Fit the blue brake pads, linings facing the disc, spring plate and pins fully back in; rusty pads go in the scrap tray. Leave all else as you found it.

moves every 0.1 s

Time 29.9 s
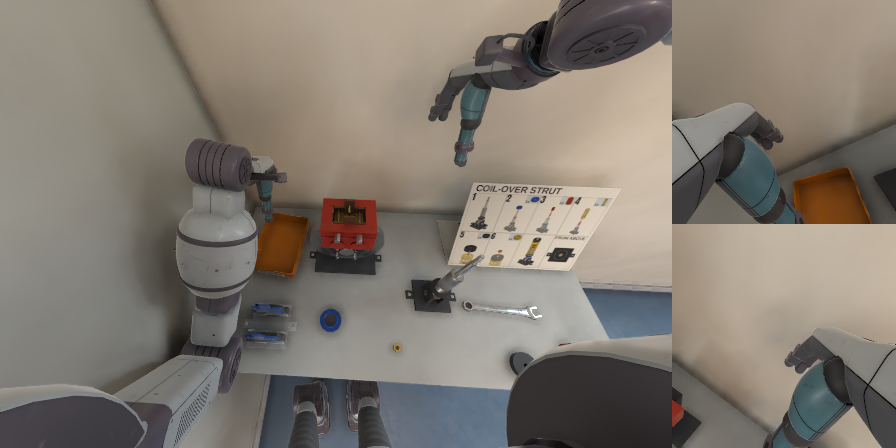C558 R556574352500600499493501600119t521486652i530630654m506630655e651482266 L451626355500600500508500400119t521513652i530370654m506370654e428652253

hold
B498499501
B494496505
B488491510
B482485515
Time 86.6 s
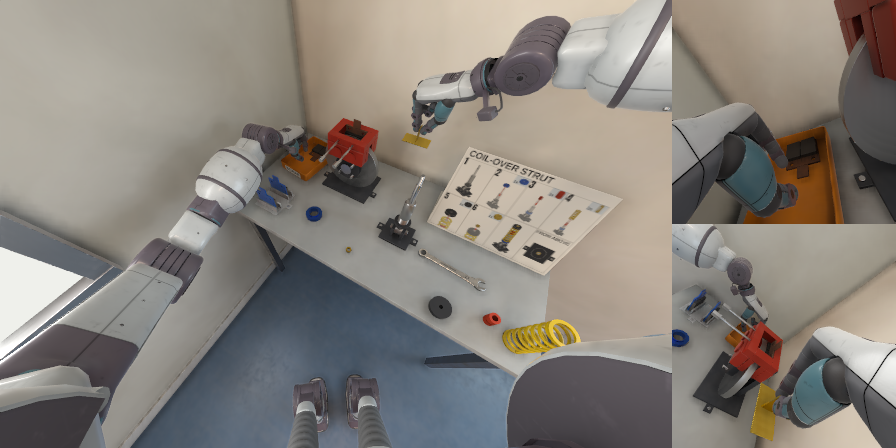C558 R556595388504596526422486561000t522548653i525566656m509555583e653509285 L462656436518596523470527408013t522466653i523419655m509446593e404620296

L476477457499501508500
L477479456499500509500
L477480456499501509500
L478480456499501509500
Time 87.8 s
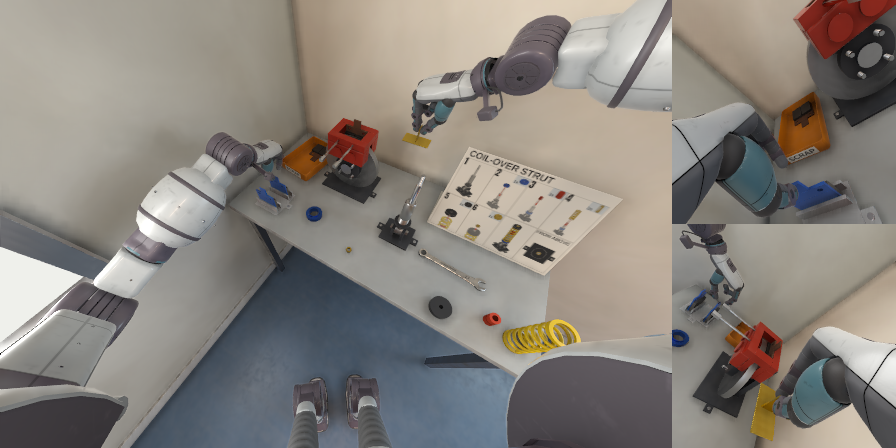C558 R556594388504596526422486561000t522548653i525566656m509555583e654509284 L442647401492597522464517409013t522466653i523419655m509446593e377621271

hold
hold
L500503500t500497500i501503500
L499507501t500496500i501505500
L497513501t500496500
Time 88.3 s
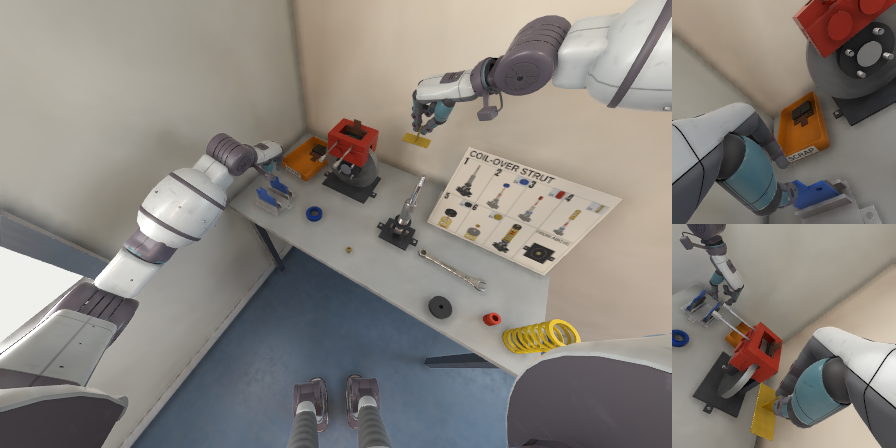C558 R556594388504596527422486561000t522548653i525566656m509555583e654509285 L442648401492597522464517409011t522464653i523420655m509446593e377621271

L496516501t500496500i500505500e498501496
L496516500t500496500i500504500
L497511500t499496500i500505500
Lt500496500i501505500
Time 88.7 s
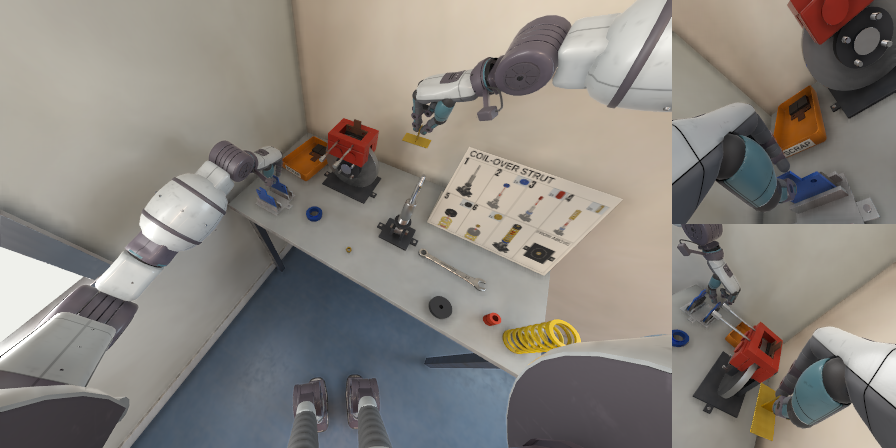C558 R556594388504596527422487561000t522548653i525566656m509555583e654509285 L441654401492597522463517409002t522459653i524426655m509446593e377622269

Lt500496500i501505500
Lt500496500i501505500
Lt500496500i500505500
Lt500496500i500505500
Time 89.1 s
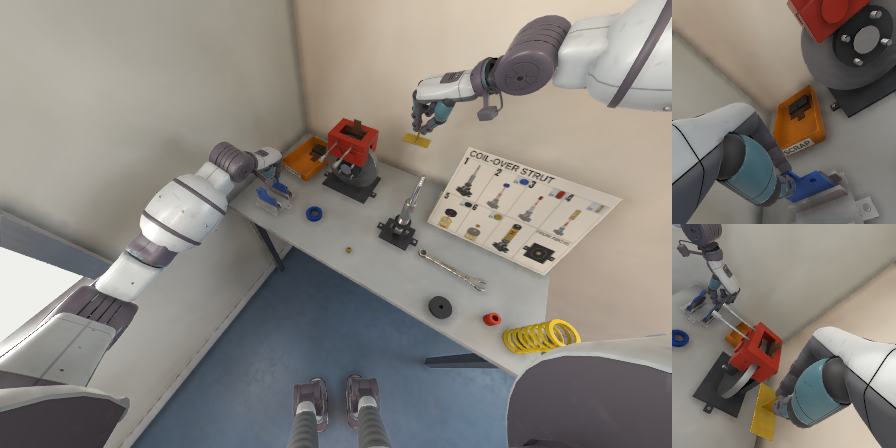C558 R556594388504596527422486561000t522548653i525566656m509555583e654509285 L441654401492597522463517409000t521455653i525431655m509446593e377622269

Lt501495498i501506498
Lt502481493i504520492m500500497
Lt504469486i506531484m500501496
Lt504465483i506534481
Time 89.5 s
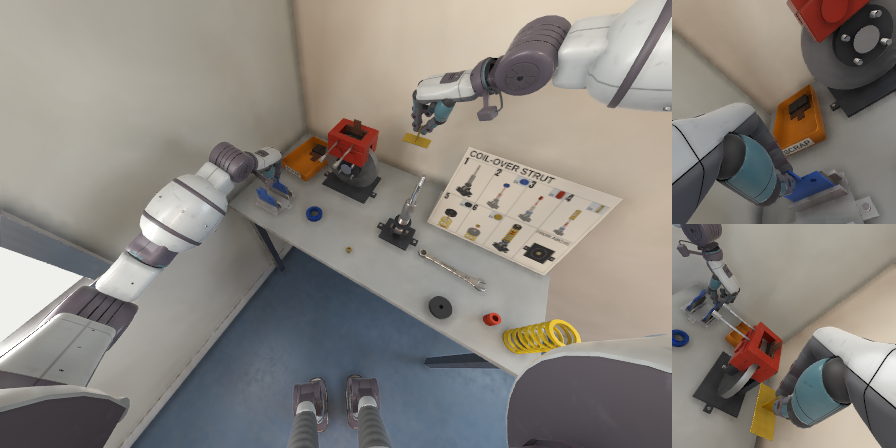C558 R556594388504596526422487561000t522548653i525566656m509555583e654509285 L441654401492597522463517409000t522453653i526434655m509446591e377622269

Lt505465484i506534481m500500496
Lm500500496
Lm500500496
Li507534482m500500496
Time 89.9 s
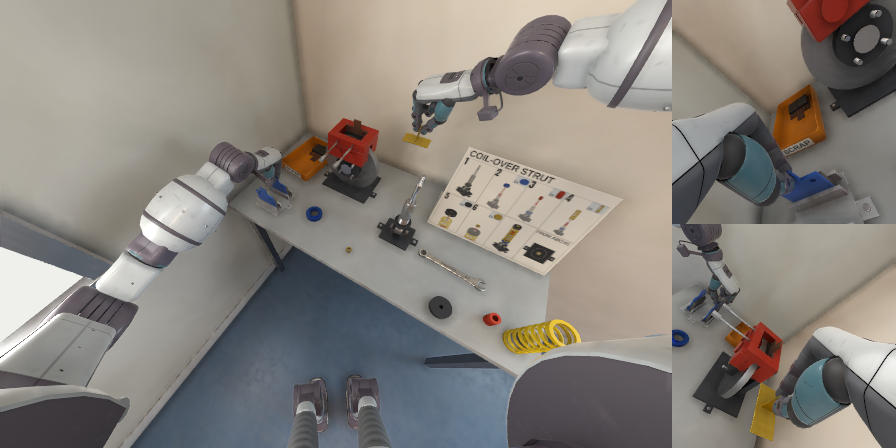C558 R556594388504596527422486561000t522548653i525566656m509555583e654509284 L441654401492597522464517409000t521452652i525434655m509447586e377622269

hold
Lm500500496
hold
Lm500499497
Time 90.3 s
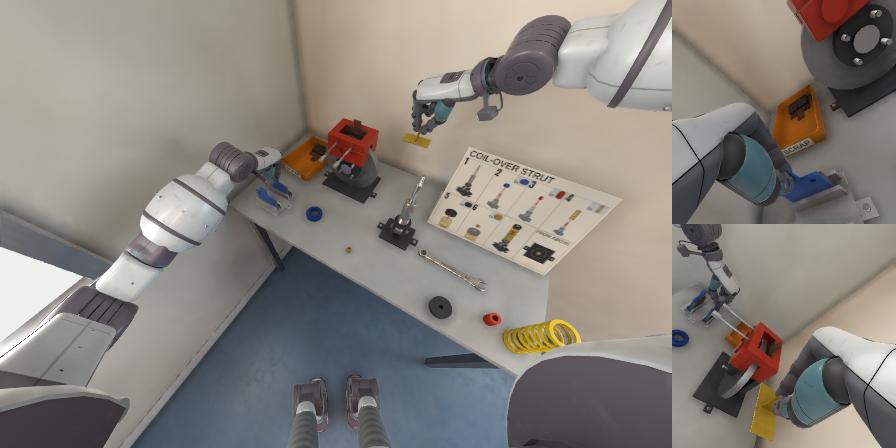C558 R556594388504596527422486561000t522548653i525566656m509555583e654509284 L441654401492597522464517409000t521452652i525434655m509447581e377622269

hold
hold
L500493500m500498499
L500485500
L500473500
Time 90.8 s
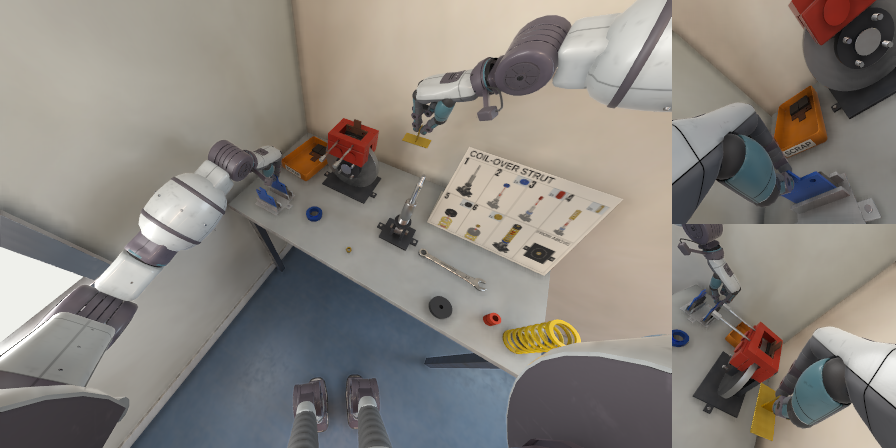C558 R556594388504596526422487561000t522548653i525566656m509555583e654509284 L441652401492597522464517409000t521452652i525434655m509444579e376621270

L502465499
L507456501
L514451501
L519448502
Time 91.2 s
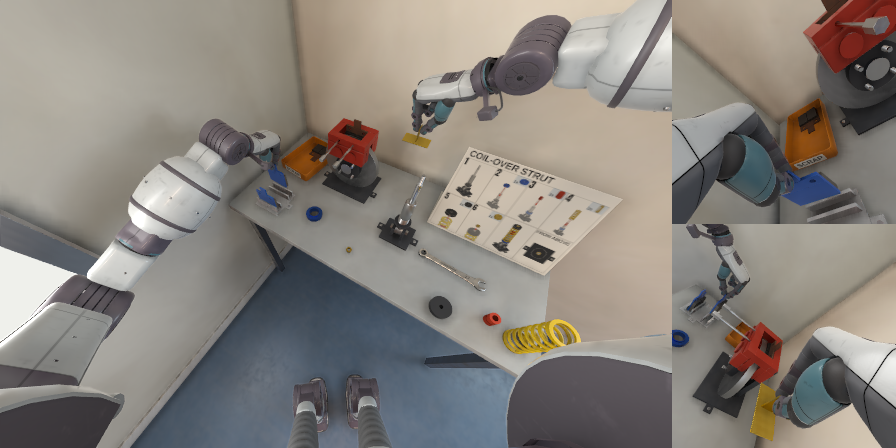C558 R556594388504596527422487561000t522548653i525566656m509555583e654509285 L443638402492597522464518409000t520452652i525434655m509444579e376617275

L521447503
L520447503
L520447502
L522448503
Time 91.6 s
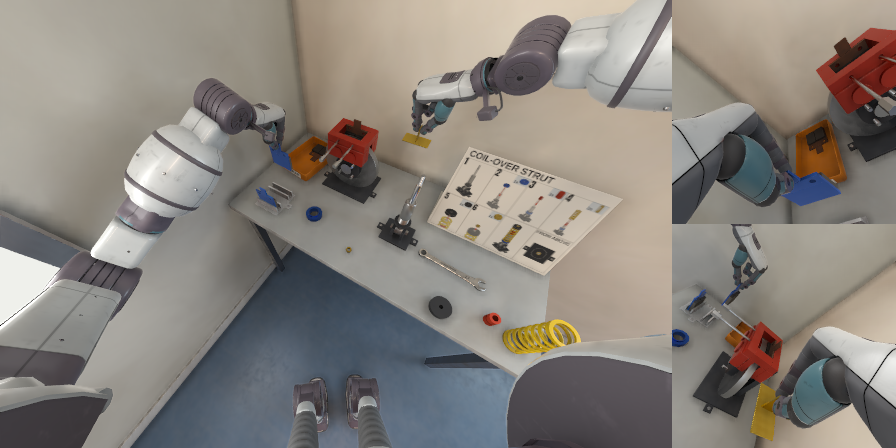C558 R556594388504596526422487561000t522548653i525566656m509555583e654509285 L451615403492597522464518408000t520452652i525434655m509444579e380612286

L526449503
L532454504e521481535
L539460505e526482535
L546468506t508466484e532486535
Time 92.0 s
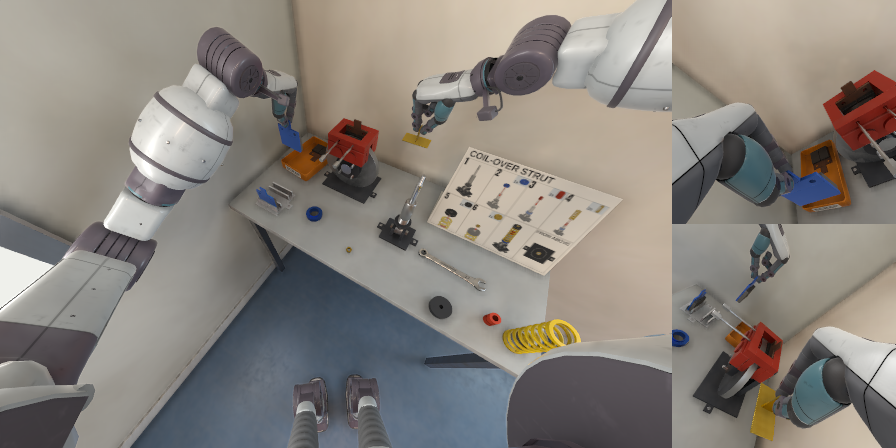C558 R556594388504596526422487561000t522548653i525566656m509555583e654509285 L464597404492597522464517408000t520452652i525434655m509444579e388605299

L550475506500499500500e537489533
L553483506
L554485507
L555488506
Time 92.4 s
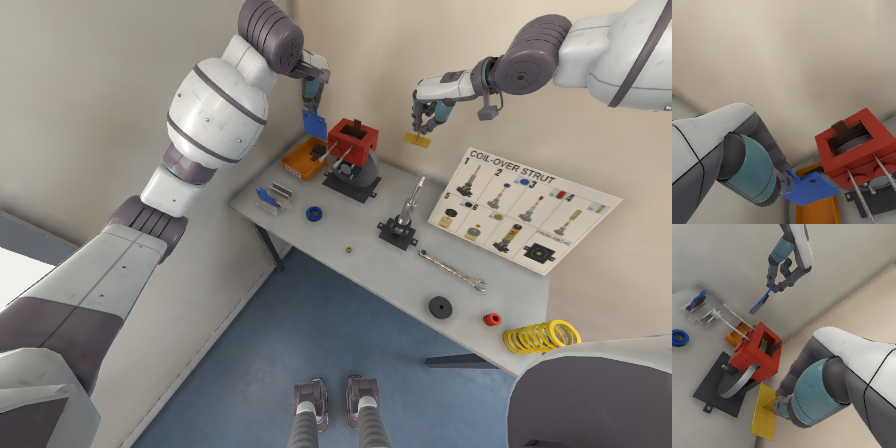C558 R556594388504596526422487561000t522548653i525566656m509555583e654509284 L484588407492597521464517408000t521452652i525434655m509444579e404601312

L553490506
L548495505
L542501504
L530506503
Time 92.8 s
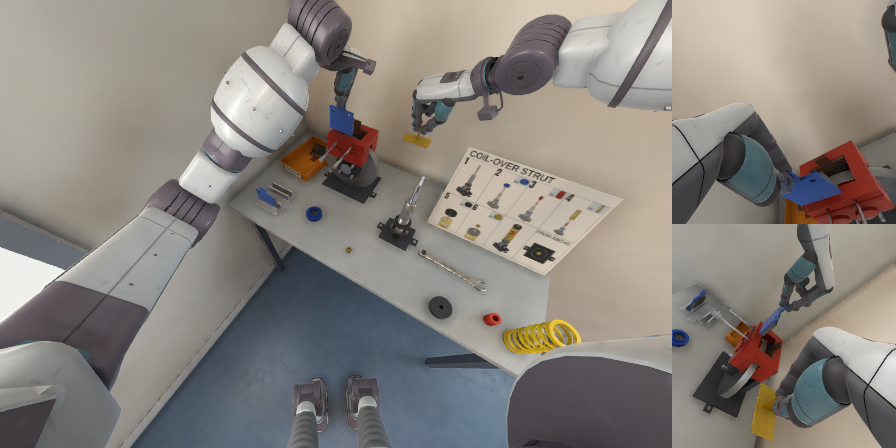C558 R556594388504596526422487561000t522548653i525566656m509555583e653509284 L502586409491597521465517408000t521452652i525434655m509444579e419599319

L519505502501500500500
L508503501
hold
hold
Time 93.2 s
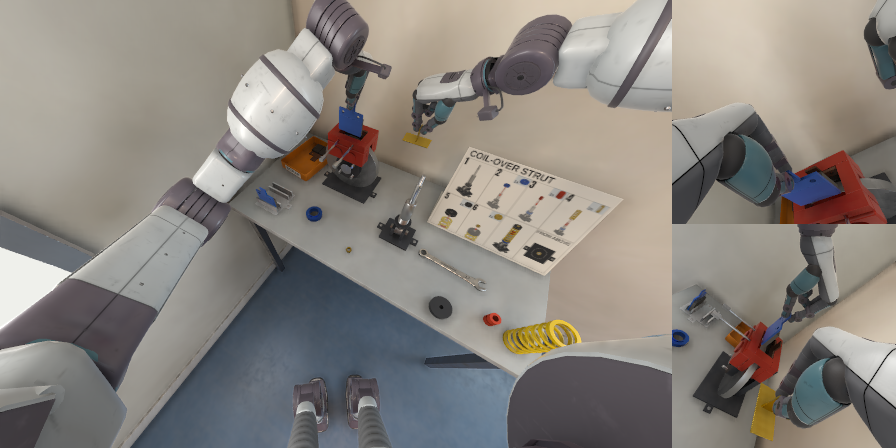C558 R556594388504596526422487561000t522548653i525566656m509555583e654509284 L509588410491597522465517408000t521452652i525434655m509444579e423599320

hold
hold
hold
hold
L500500500
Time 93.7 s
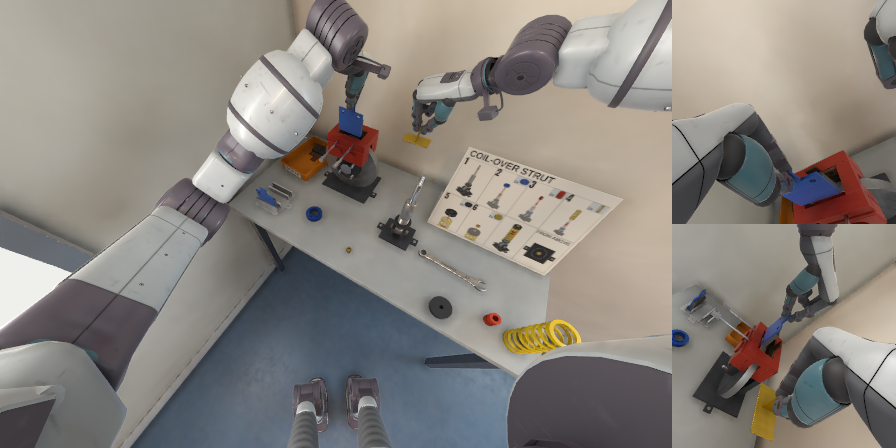C558 R556594388504596526422486561000t522548653i525566656m509555583e654509284 L509588410491597522464517408000t521452652i525434655m509444579e423599320

hold
hold
hold
L501501501499499500500
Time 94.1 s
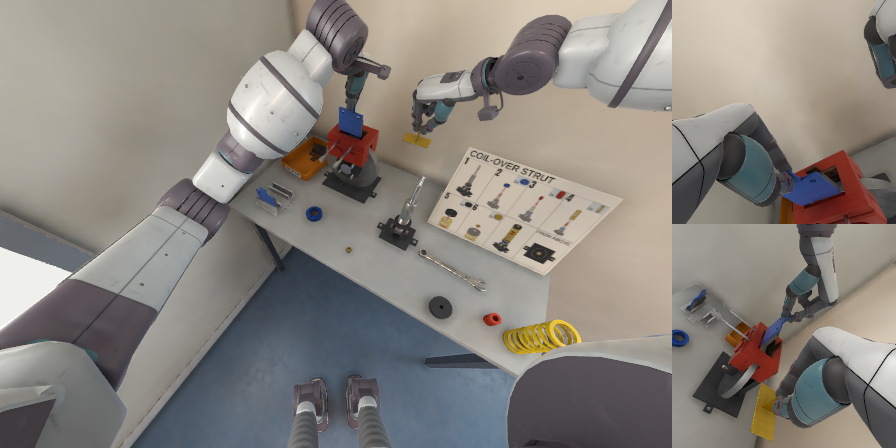C558 R556594388504596526422486561000t522548653i525566656m509555583e654509284 L509589410491597522465517408000t521452652i525434655m509444579e423599319

L503503503497498500500
L503505503497498500500
L502506502498498501500
L501507500
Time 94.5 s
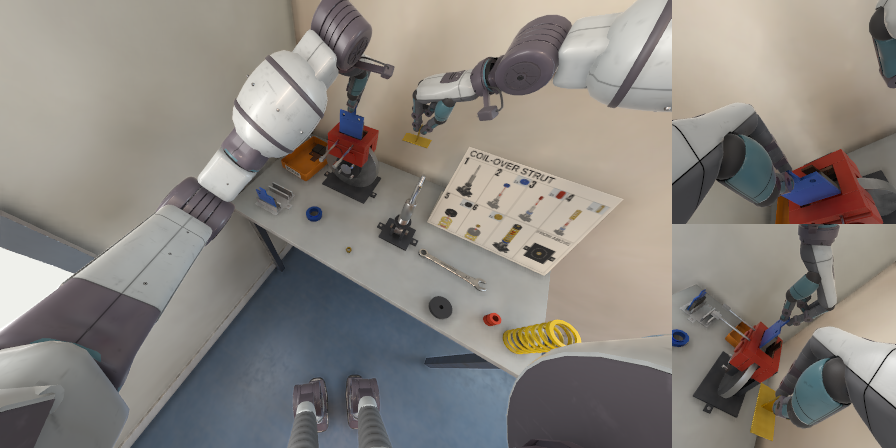C558 R556594388504596526422487561000t522548653i525566656m509555583e654509284 L510591411490598518467514407000t521452652i525434655m509444579e425599320

L500507499e497501498
L499506498
L498506498
L499507499
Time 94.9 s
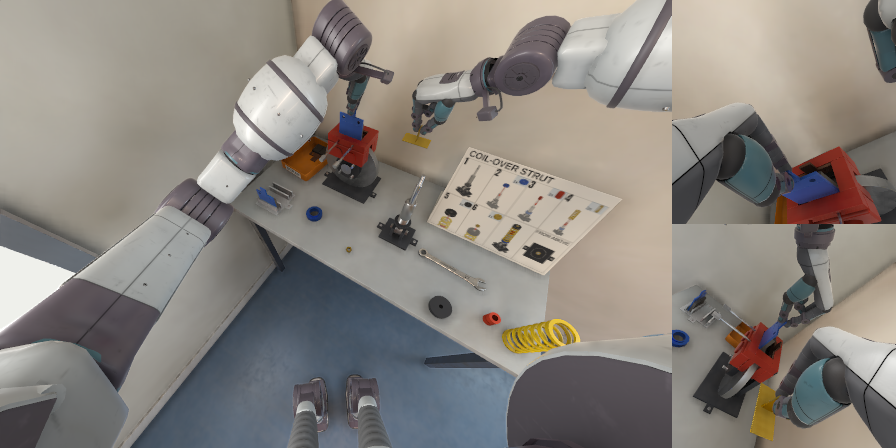C558 R556595388504596527422486561000t522548653i525566656m509555583e654509285 L510593411490598518467514407000t521452652i525434655m509444579e424599320

hold
Lt509466485
hold
hold
L501505503497500501500
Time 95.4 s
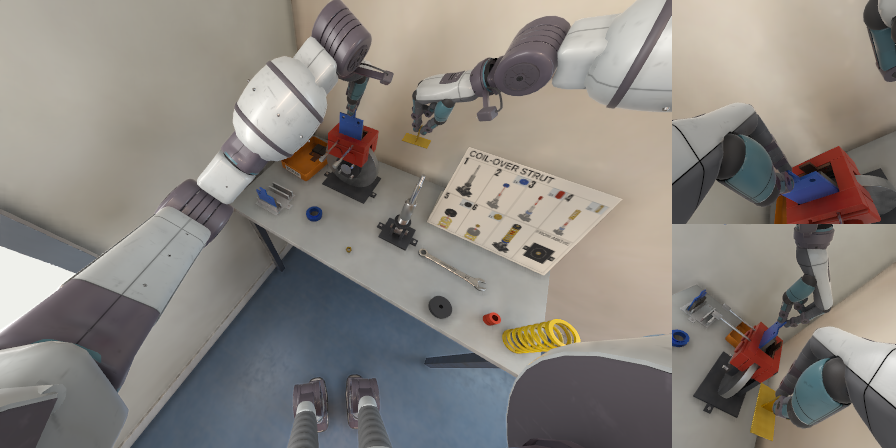C558 R556595388504596527422486561000t522548653i525566656m509555583e654509285 L510593411490598518467514407000t521452652i525434655m509444579e424600320

L502507505494499503500
L502513505494499503500
L501522502
L499532499500500499500
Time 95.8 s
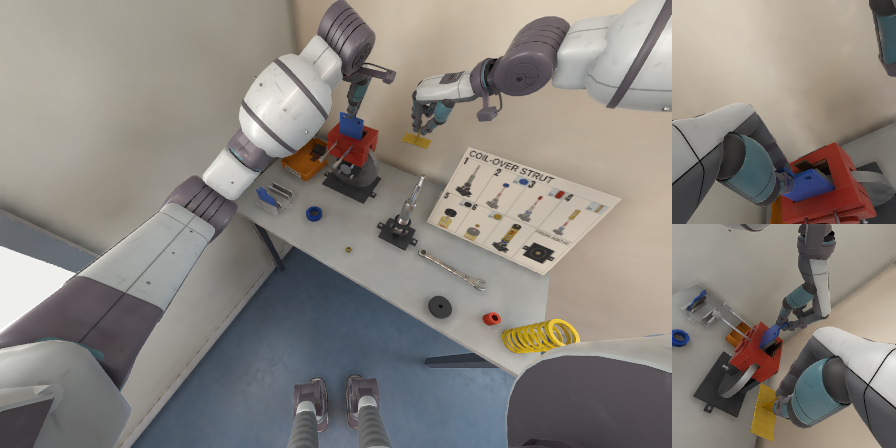C558 R556595388504596526422487561000t522548653i525566656m509555583e653509285 L510597412488598513468508406000t520451652i525434655m509444579e427598321

L497535497503500498500
L496535496504500498500
L497532497503500498500t511466484
L498527499
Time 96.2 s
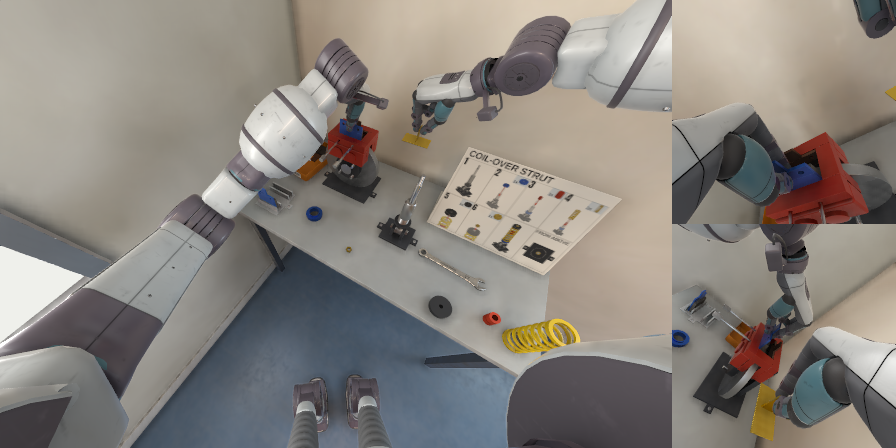C558 R556594388504596527422486561000t522548653i525566656m509555583e654509285 L510607411491598518468515406000t519451652i525434655m509444579e424607316

L499523501
L500516502
hold
hold
Lt512466484
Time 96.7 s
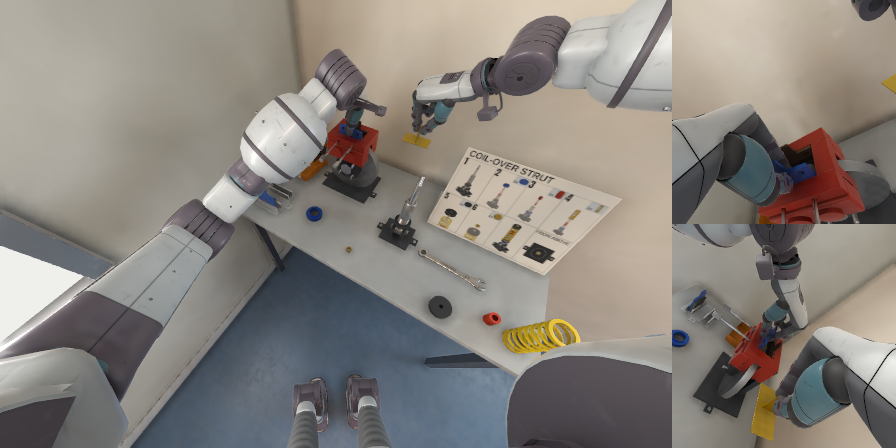C558 R556594388504596527422486561000t522548653i525566656m509555583e654509285 L510610411491598518468514406000t519451652i525434655m509444579e423609314

hold
L499506501t506482494i503518493
L499502501t499500500i500501500
L499499501t500501500i500499500
hold
L500497500t501500499i500500499
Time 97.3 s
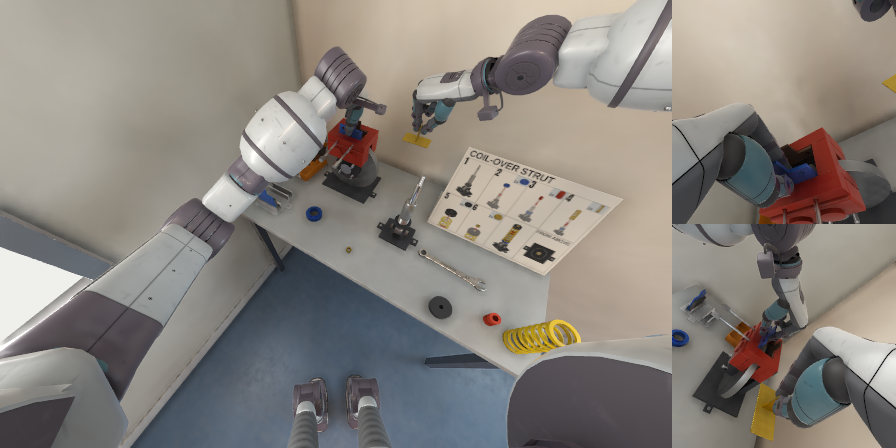C558 R556594388504596527422486561000t522548653i525566656m509555583e654509284 L509610411491598517468514406000t519454653i525432655m509444579e423608314

L500493499t501500499i500499499
L500485499e499491506
L500476500e499487509
L499473500499500497500t502502501i499498500m500502514
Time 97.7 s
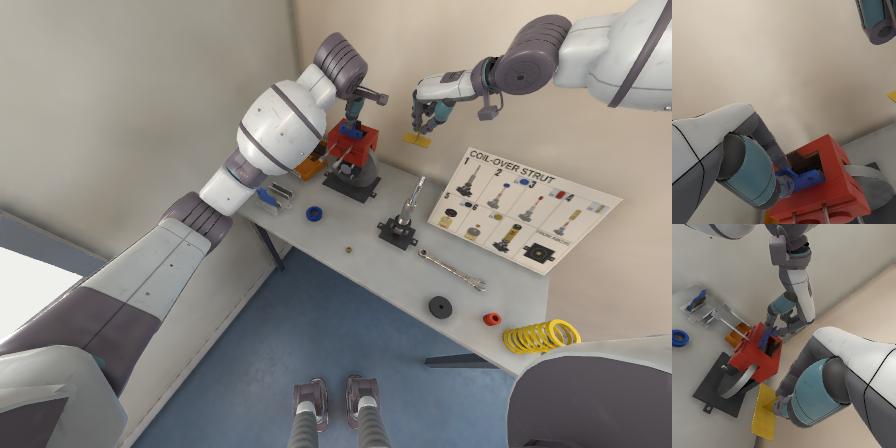C558 R556594388504596527422486561000t522548653i525566656m509555583e654509284 L510604411491598518468514406000t519454652i525431654m509444579e423605316

L498479500497501492500t502499500i500501499
L496488501494502488500t502491498i501509497m500501508e493498499
L495494502493502486500t503482494i503518493m500499497e489499498
L496496502494502487500t503477491i504522490m500500496
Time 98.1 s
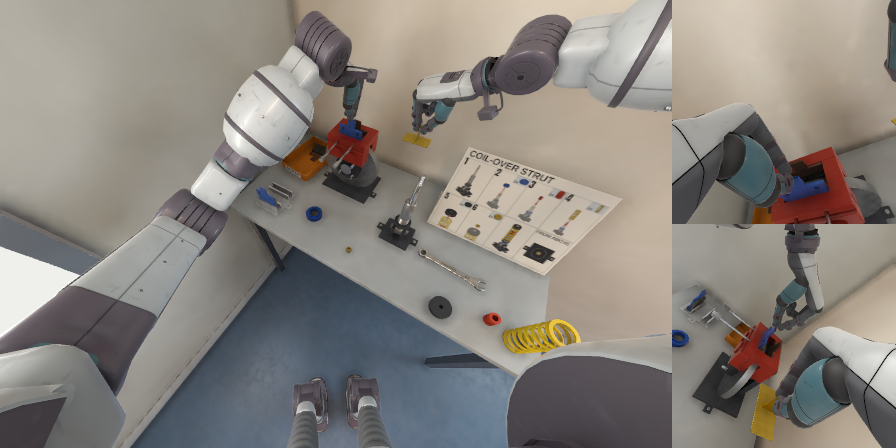C558 R556594388504596527422486561000t522548653i525566656m509555583e654509285 L509597411507599510468512406000t522450651i525436652m509445588e421603316

L497500501496501490500t500504501i499494502m500500503
L500499500498501494500t501495499i500503499m500500503
L500500500499500497500t500505502i497493502m500500505
Lt500501501i499498501m500500501
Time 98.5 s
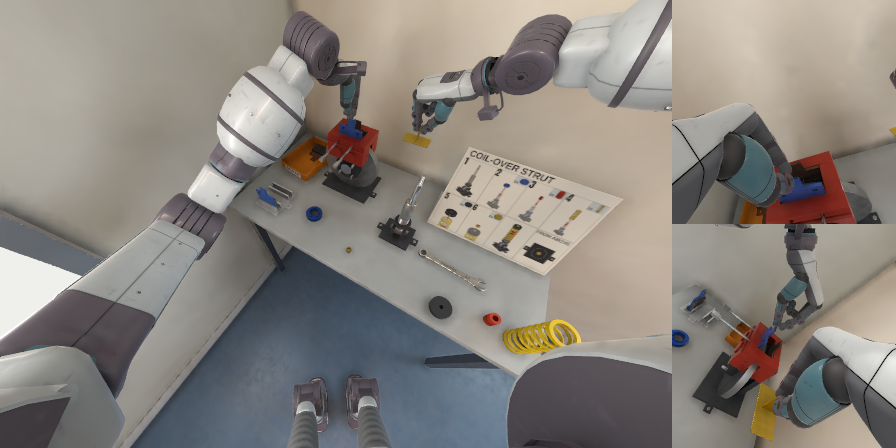C558 R556594388504596527422486561000t522548653i525566656m509555583e654509284 L509597411515599508468512406000t522451652i525433653m509446591e420605315

L500501500t500504502i499496502m500500502
hold
Lt500500501i500500501
L500502500t500495500i500504500
L500504500t500495499i500505499
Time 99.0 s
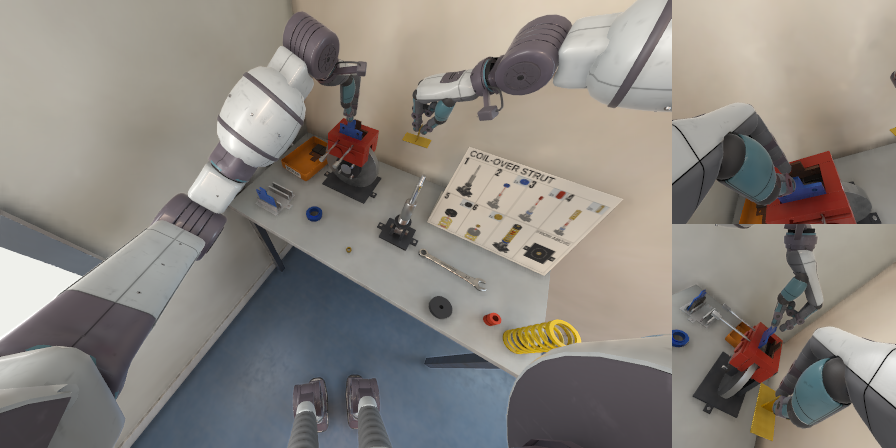C558 R556594388504596527422486561000t522548653i525566656m509555583e654509284 L509597411515599507468512406000t521453654i524430656m509446593e420605315

L500506500t502484494i503516494m500500497
L500507500t503473489i505527488m500501496
L500508500t504469486i506530485
L500509500t503475490i504524489m500500496
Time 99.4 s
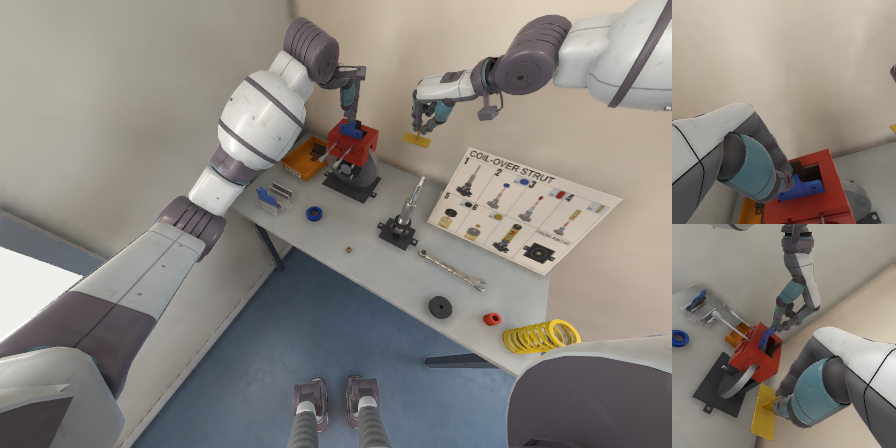C558 R556594388504596527422486561000t522548653i525566656m509555583e654509285 L509599411515599508468512406000t521448652i525435654m509446590e420606314

L500513500t502480492i503520491m500500496
L500516501t502485495i502516494m500500496
L500518501t501490497i499511496m500500497
L500518502t501495499i495506498m500499499
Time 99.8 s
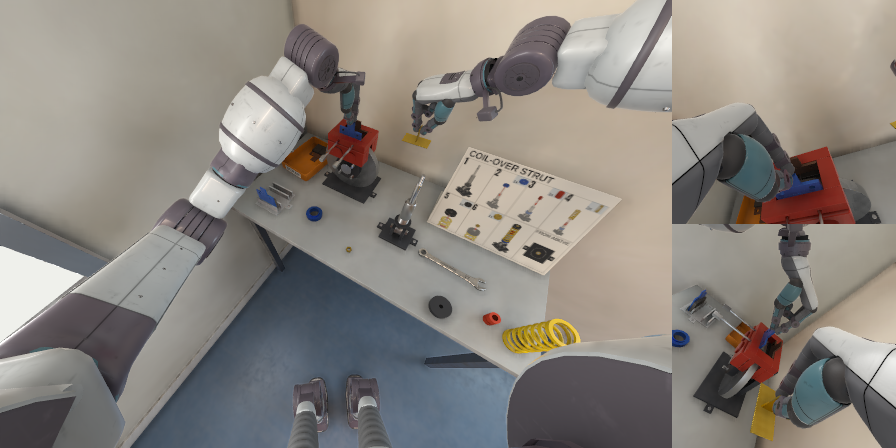C558 R556594388504596527422486561000t522548653i525566656m509555583e654510285 L509601411516598508468513406000t521447652i529435655m509446585e419608314

L500518501t502497499i499504499m500499501
L500517501m500500503
L500516501
L500515501m500500502
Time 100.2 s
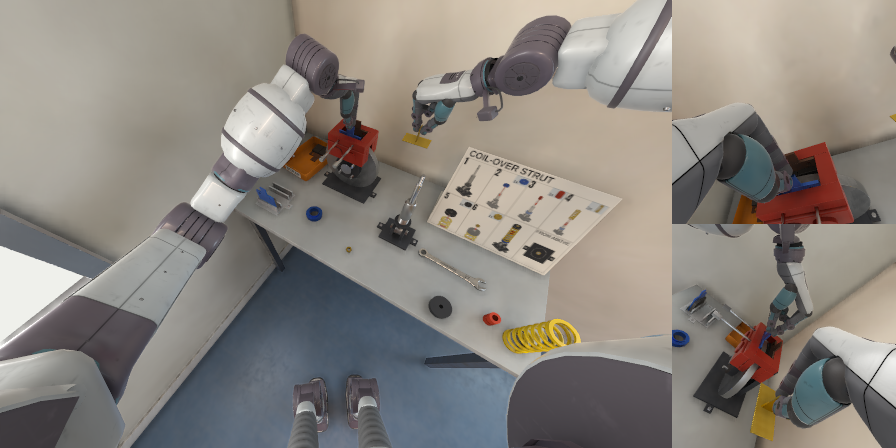C558 R556594388504596527422486561000t522548653i525566656m509555583e654509285 L509605411516598508468513406000t519449653i525436655m509446587e419609312

L500513501
Lm500500501
hold
hold
L500510501
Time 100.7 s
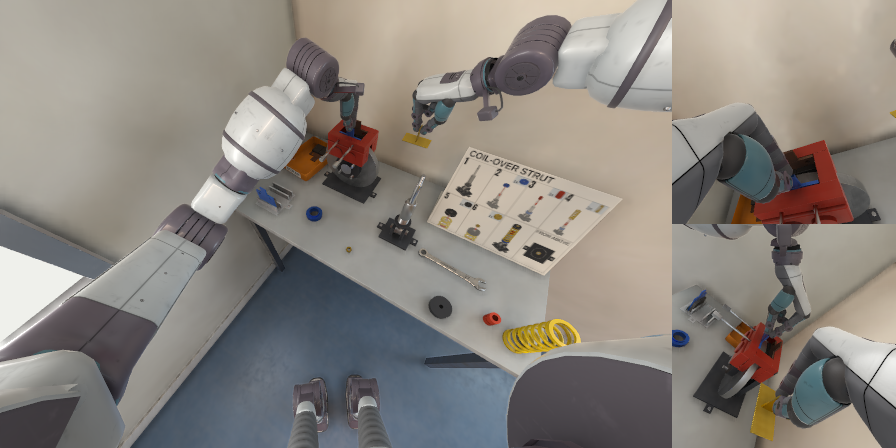C558 R556594388504596527422486561000t522548653i525566656m509555583e654509285 L509606411515598508468513406000t519449653i525436655m509446588e419610312

L500512501
hold
hold
hold
L500505501t501498499i500502499
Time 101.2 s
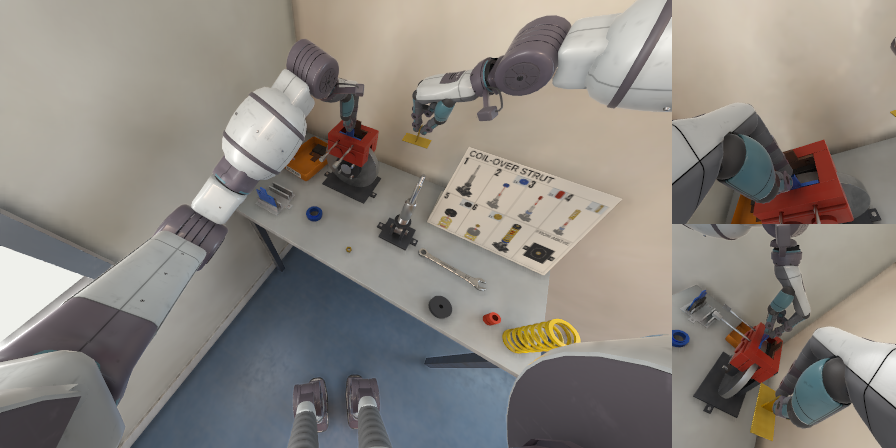C558 R556594388504596527422486561000t522548653i525566656m509555583e654509285 L509607411516598508468513406000t519449653i525436655m509446588e419610312

L500500500t500501500i500499500
hold
L500499500t500501500i500499500
L500494500t500501500i500499500
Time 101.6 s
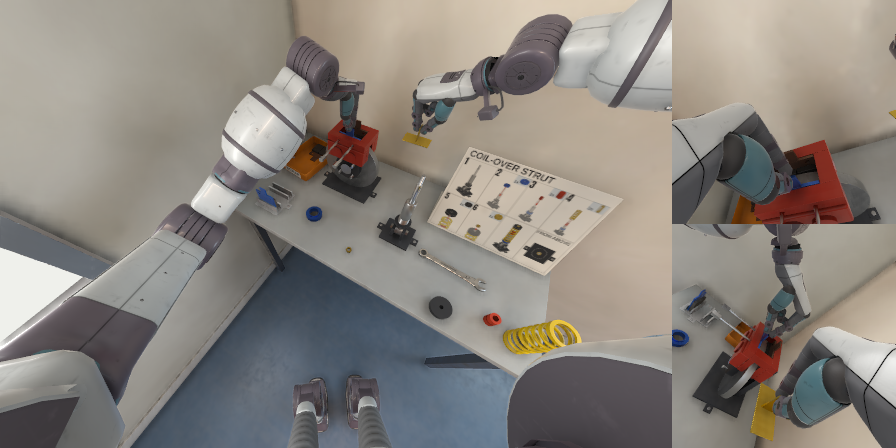C558 R556594388504596526422486561000t522548653i525566656m509555583e654509284 L509606410515599508468512406000t519451653i525434655m509446588e419610311

L502488503t500501500i500499500
L509488515t501505500i499494500m500500502
L516492526t502509500i499491500m500500503
L517498526t502512500i498488500m500500503
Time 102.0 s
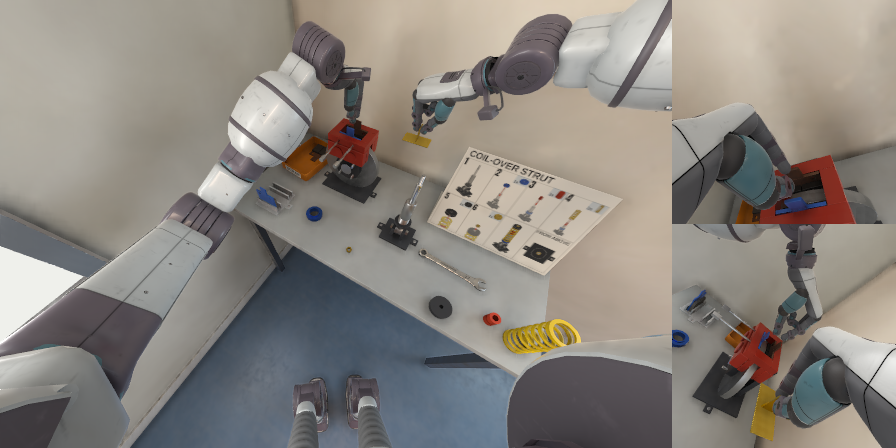C558 R556594388504596527422486561000t522548653i525566656m509555583e654509285 L512602416515599507468512406000t520455653i524429655m509446590e424606316

L513500519i499490500m500500503
L506502510
hold
hold
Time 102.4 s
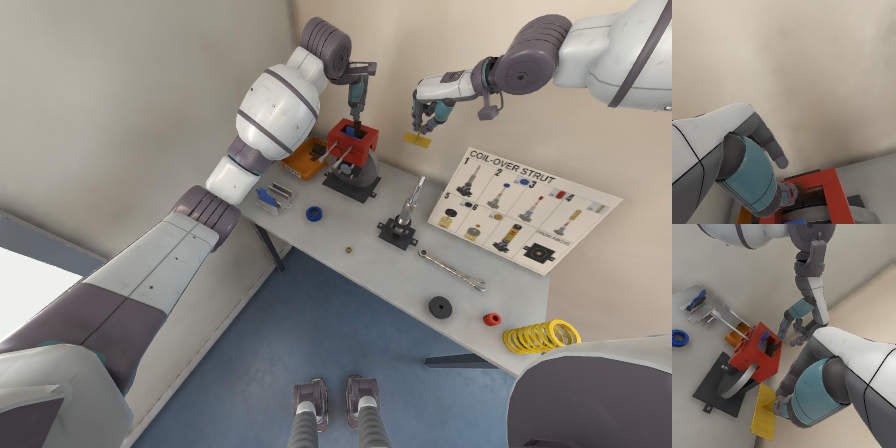C558 R556594388504596527422486561000t522548653i525566656m509555583e654509284 L515602421515599507468512406011t521464653i523420655m509446593e428603318

L499501499500500500500
L500501500
L500503500t500498500i500502500
L500506500t500496500i500504500
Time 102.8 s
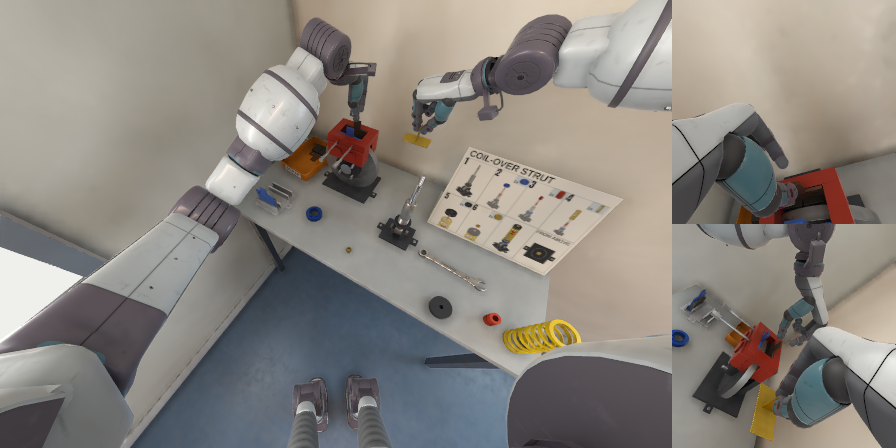C558 R556594388504596527422486561000t522548653i525566656m509555583e654509284 L515602421515599507468512406010t521463653i523420655m509446593e428603318

L499513499
L499519500i500504500
L499521500t500497500i500504500e496507494
L500517500i500504500
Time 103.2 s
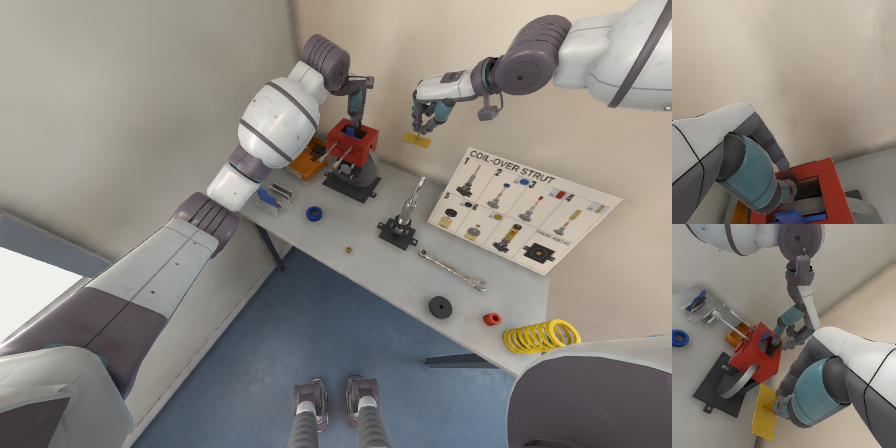C558 R556594388504596527422486561000t522548653i525566656m509555583e654509285 L515609421515599507468512406003t521459653i524425655m509446593e427606316

L500510500i500504500
L500505499t500497500i500505500
hold
Lt500497501i501505500
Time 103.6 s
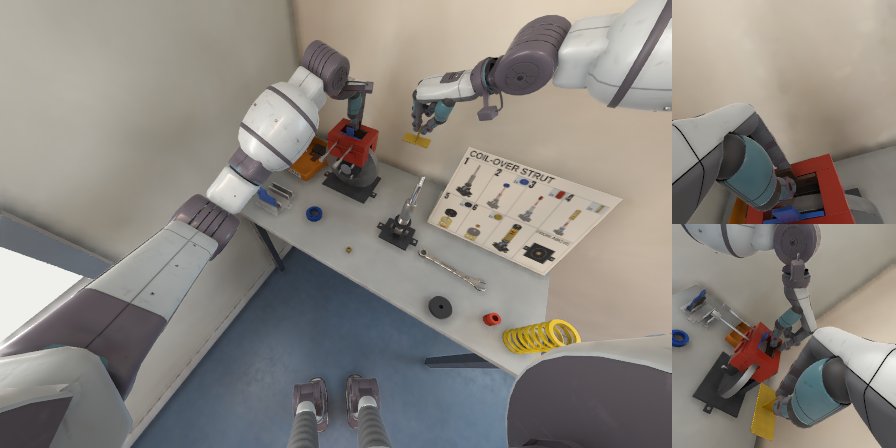C558 R556594388504596527422486561000t522548653i525566656m509555583e654509285 L515611421515599507468512406000t521457653i524430655m509446593e426607315

Lt500497500i500502500
L500501500t500497501i500500499
Lt500495500
hold
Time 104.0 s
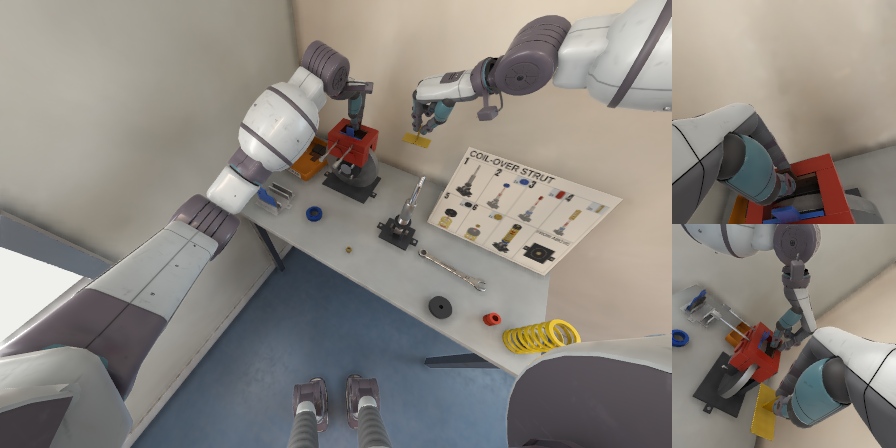C558 R556594388504596527422486561000t522548653i525566656m509555583e654509285 L515611421515599507468512406000t521453654i524430655m509446593e426607315

Lt501494498i501506499
Lt502481493i503520493m500500497
Lt504470486i506532485m500501496
Lt505466484i507535482
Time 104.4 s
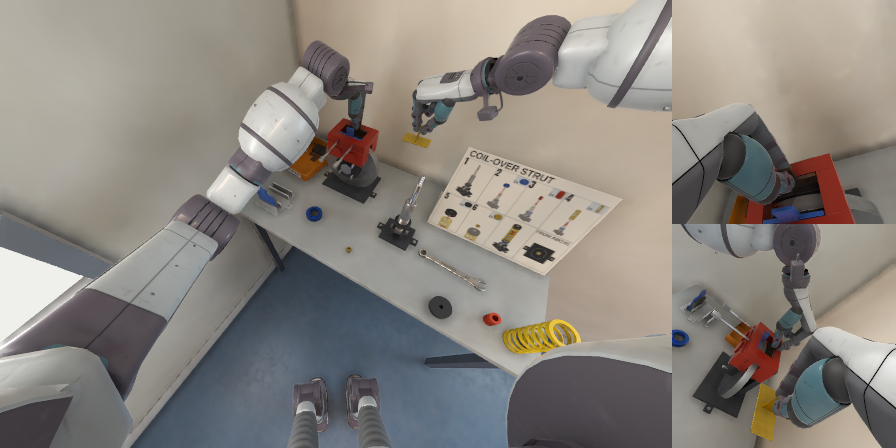C558 R556594388504596527422486561000t522548653i525566656m509555583e654509285 L515611421515599507468512406000t521451653i525432654m509446590e426607315

Lt505466484m500500496
Lm500500496
Lm500500496
Lm500500496
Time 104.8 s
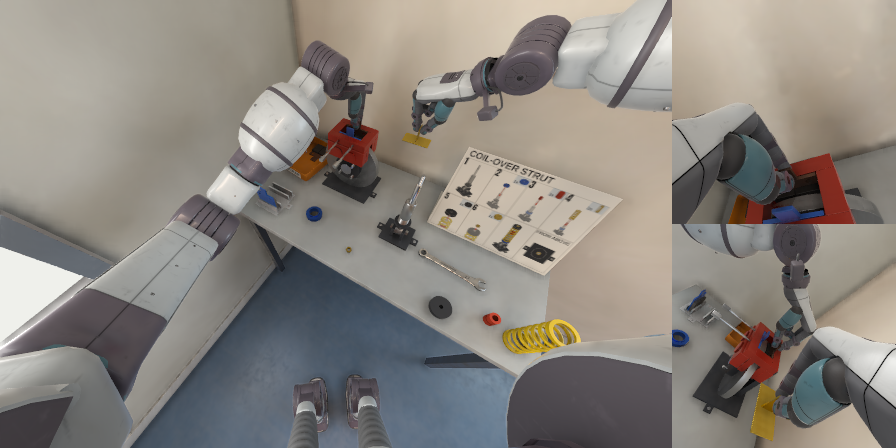C558 R556594388504596527422486561000t522548653i525566656m509555583e654509285 L515611421515599507468512406000t521450653i525432654m509446586e426607315

L500499500
L500496500m500500496
L500491500
L500482500m500499497
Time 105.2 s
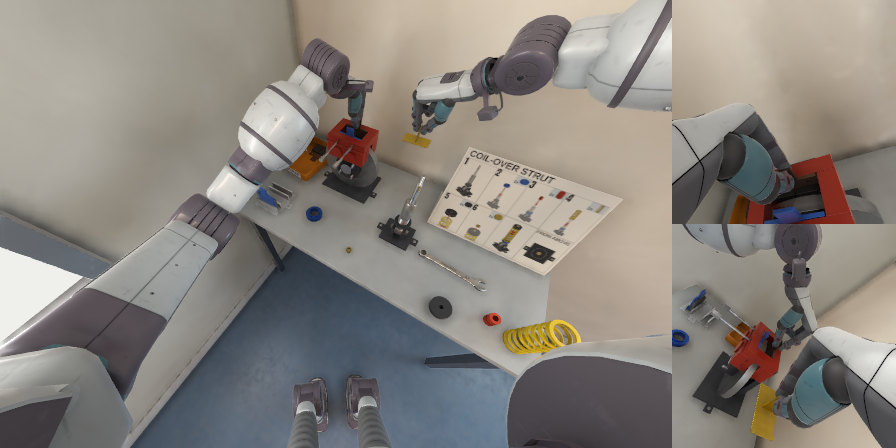C558 R556594388504596526422487561000t522548653i525566656m509555583e654509284 L515610421515599507468511406000t521451653i525433654m509446581e426606315

L500474500
L500467499
L500465499m500499498
L500464499
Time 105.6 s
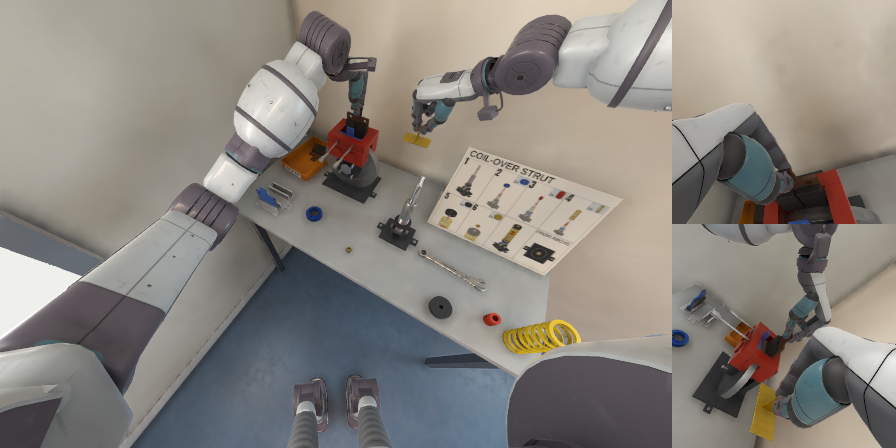C558 R556594388504596527422486561000t522548653i525566656m509555583e654509284 L515598421515599507468512406000t520450653i525433654m509445579e427602319

L500466500
L500473500
L500481500
L499492499
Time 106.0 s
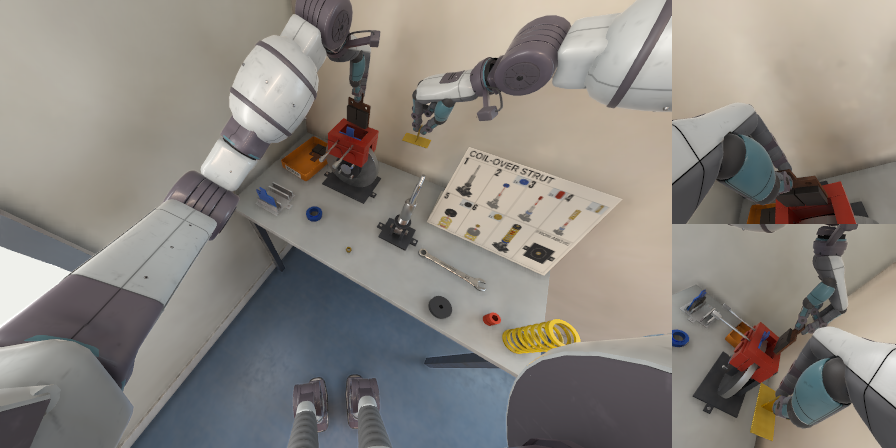C558 R556595388504596526422487561000t522548653i525566656m509555583e654509285 L515588421515599507468512406000t519450652i525433654m509444578e428596322

Lt509466484
hold
hold
hold
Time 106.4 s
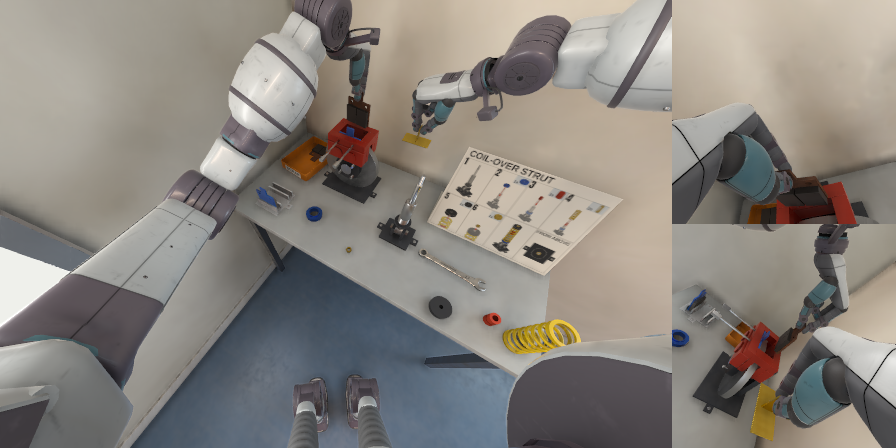C558 R556594388504596526422487561000t522548653i525566656m509555583e654509284 L515588421515599507468512406000t519450652i525433654m509444578e428596322

L496499503
L490498508
L480497517501500499500
L471497524502500499500
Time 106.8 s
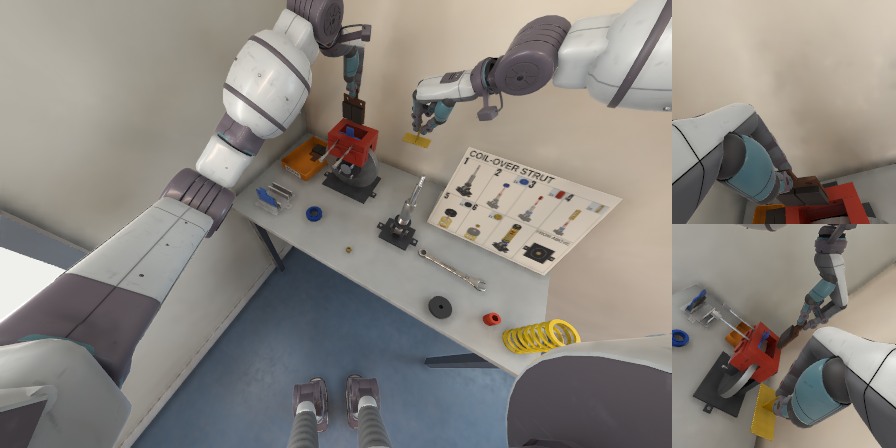C558 R556594388504596527422486561000t522548653i525566656m509555583e653509285 L509587425516598508468513406000t519450652i525433654m509444578e427595323

L463500530504500497500t510466484
L460502533507500496500
L458507533508499495500e478505492
L460513532508499495500e480508490
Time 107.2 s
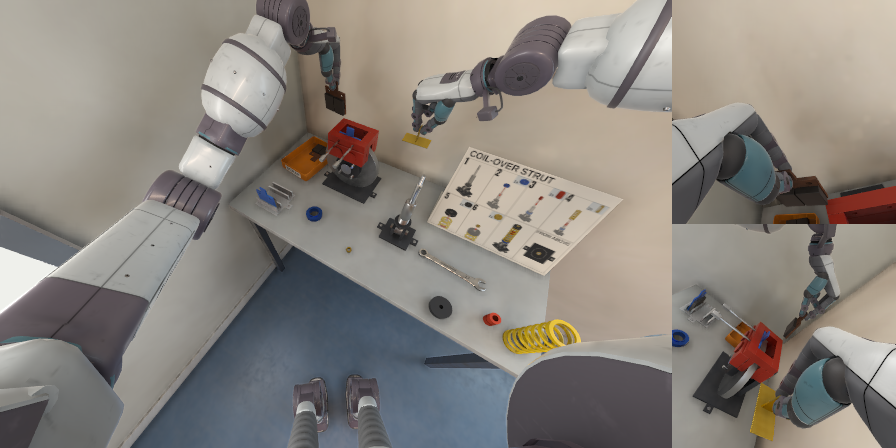C558 R556594388504596527422486561000t522548653i525566656m509555583e654509284 L494589438520597516469522407000t519450652i525433654m509444578e420595321

L465525527509499495500e483516486
L471537523509499495500e487523482
L477545518509499495500t511466484
L481548515508500495500
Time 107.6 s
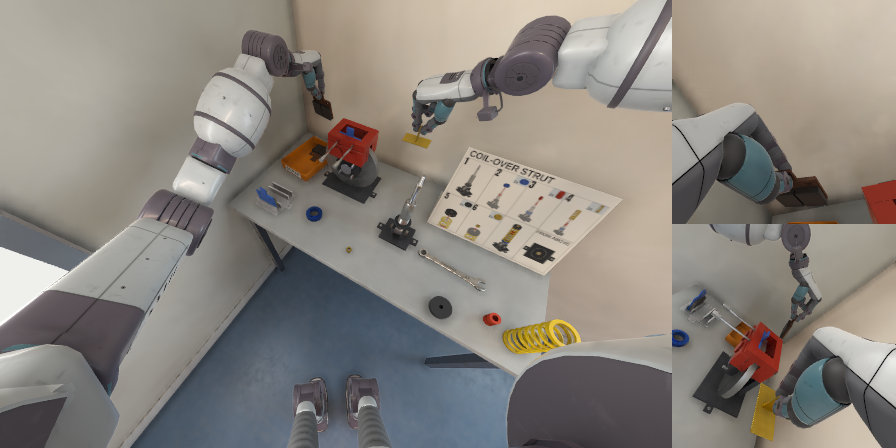C558 R556595388504596527422486561000t522548653i525566656m509555583e654509284 L483604448527593527472534410000t519450652i525433654m509444578e414602315

L484551512508500495500
L485552511508499496500
L486552509508499496500
L488551508508499495500
